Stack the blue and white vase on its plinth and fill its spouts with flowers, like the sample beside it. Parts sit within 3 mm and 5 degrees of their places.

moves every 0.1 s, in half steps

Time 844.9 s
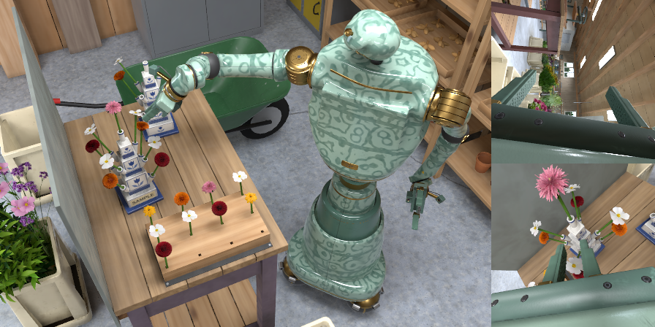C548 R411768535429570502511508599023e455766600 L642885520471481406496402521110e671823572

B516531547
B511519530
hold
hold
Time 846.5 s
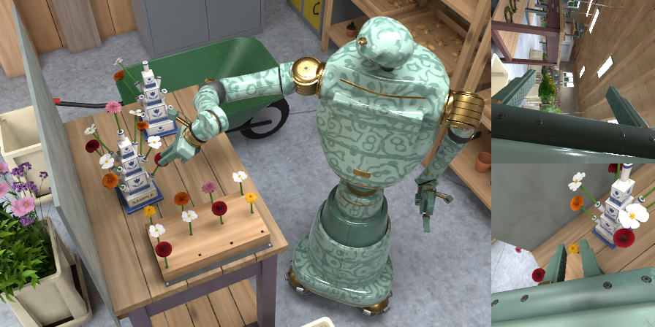C548 R424781503425567500506507600023e459772571 L650885518478481404494402520110e677823571

R531580430502500507500
R532580429500498506500
R532580429501496504500
R532582429501494504500
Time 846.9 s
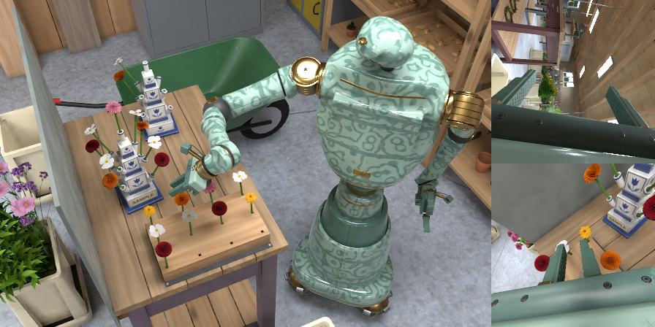C548 R430796490423564500505506600023e463781559 L650885518478481404494402520110e677823571

R529582430501492504500
R527584429501490503500
R525584428499490502500
R519586428499488502500
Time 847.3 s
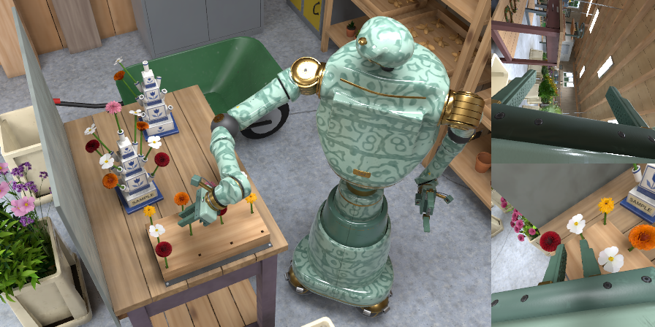C548 R436816473421562495498505600023e469789548 L650885518478481404494402520110e677823571

R511586432499486502500
R496584439500486500500
R483578447498486499500e519506471
R472558467498488499500e509498482
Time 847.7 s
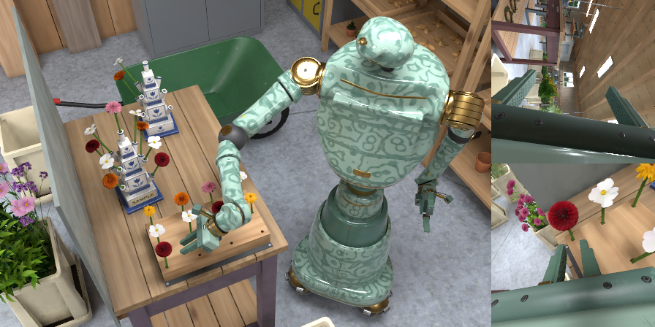C548 R435832462422561489490505599023e475793540 L650885518478481404494402520110e677823571

R466540484
R477518494498496499500
hold
hold
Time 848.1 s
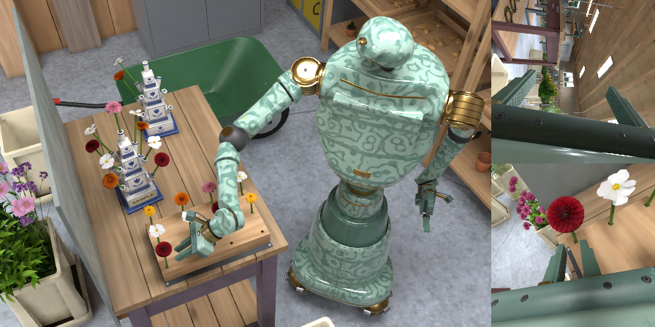C548 R431837459422561486487506599023e476793539 L650885518478481404494402520110e677823571

R499498502
hold
hold
R485512499501500503500
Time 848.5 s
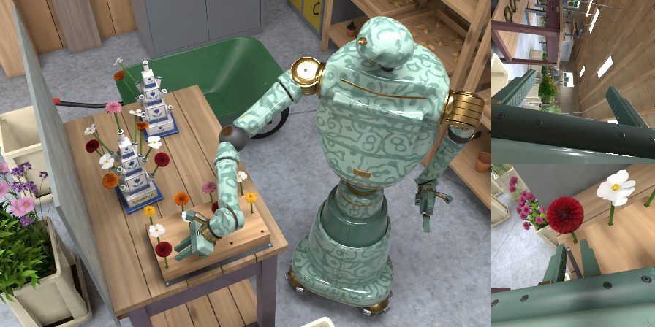C548 R430837459422561486486506599023e476793539 L650885518478481404494402520110e677823571

R470524496503500503500
R460532494503500503500
R458530493
R466526494
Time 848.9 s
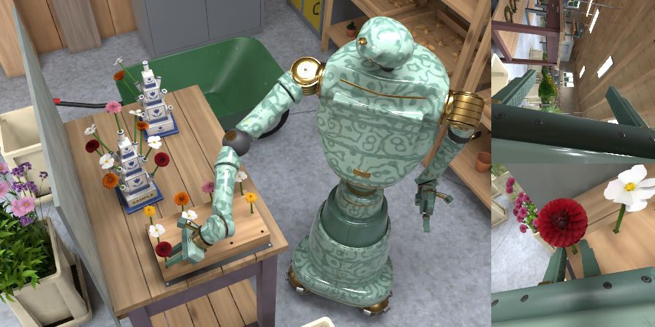C548 R422844458421560487487504599023e479793535 L650885518478481404494402520110e677823571

R476518496
R487508500
R496502501
R500500500
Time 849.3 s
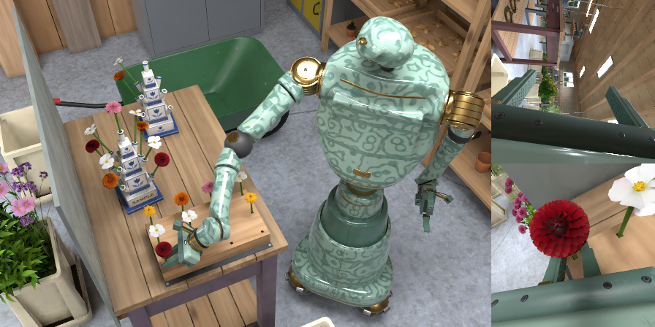C548 R419846458421560487486504599023e480793533 L650885518478481404494402520110e677823571

R500500500500500500485
hold
hold
R502498501500500500497
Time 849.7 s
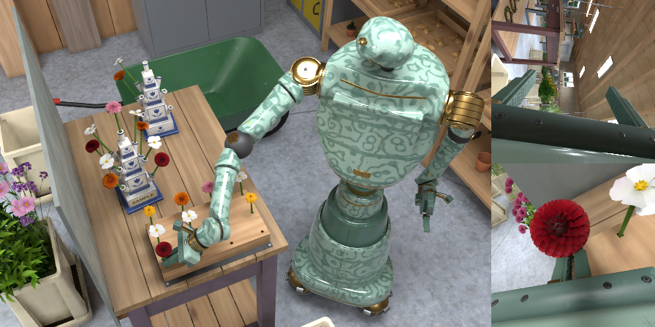C548 R419846458421560487486504599006e480793533 L650885518478481404494402520110e677823571

hold
hold
R500498500500500500508
hold
hold
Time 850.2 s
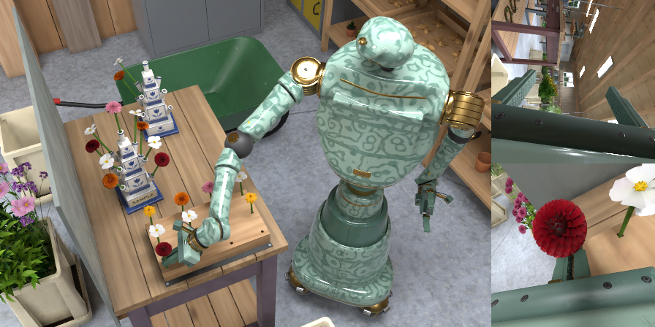C548 R419846458421560487486504599006e480793533 L650885518478481404494402520110e677823571

hold
R502500501
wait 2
R501476503
R503450503
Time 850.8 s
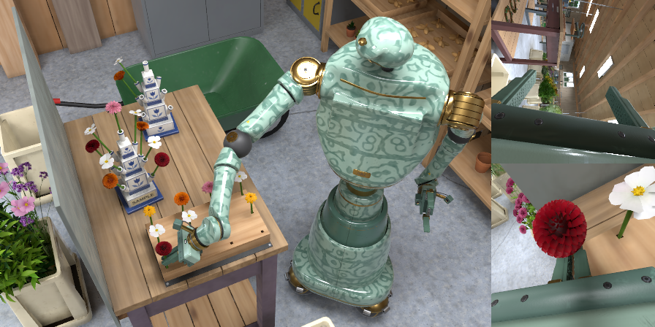C548 R420844458421560487486504599006e480793533 L650885518478481404494402520110e677823571

R506420506500496500500
R510406508503492499500e463466533
R526404518507484498500e455464548
R546410527511474498500
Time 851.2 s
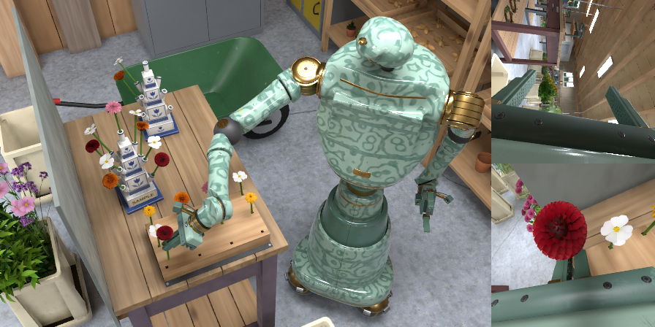C548 R424824460423561481477501597006e472787541 L650885518478481404494402520110e677823571

R562420539512470496500
R573428545512470496500
R580436550512470496500
R584444551511470498500
